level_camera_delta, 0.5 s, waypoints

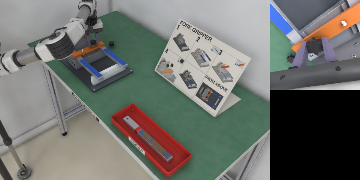R -221 851 1290, 0 100 0, -95 0 -30, 31. Base. Camera 949, 0 68 73, 100 0 0

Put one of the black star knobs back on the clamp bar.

R500500500500500500512 B500500500
